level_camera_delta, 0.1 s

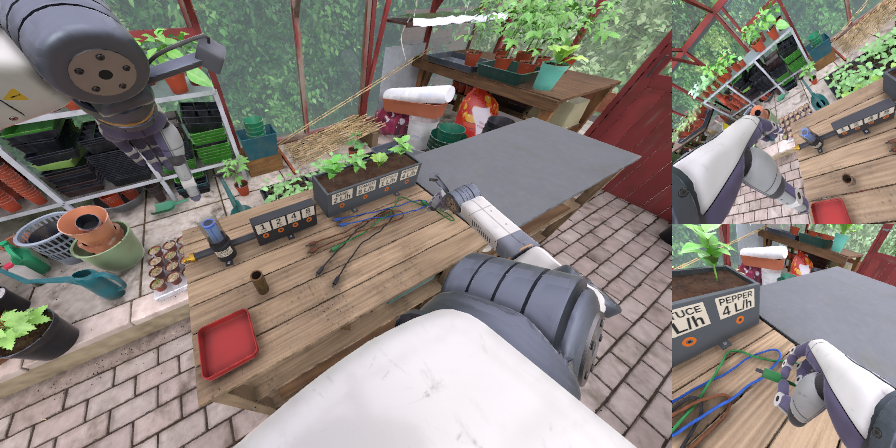R 357 596 634, -34 90 27, 63 1 77, 0, tips 19 39 105, 21 55 107, 6 45 63, -10 43 56, -22 42 51. L -257 223 315, 0 100 0, 63 0 -77, 96, tips 15 12 123, 21 -106 124, 4 -106 125, -13 -107 122, -28 -104 102. Base. Camera 1452, 0 74 68, 100 0 0

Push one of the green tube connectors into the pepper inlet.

R503509548500522500500t500509495i499493495m500500501r500500500l501500501 L500501500500500500500
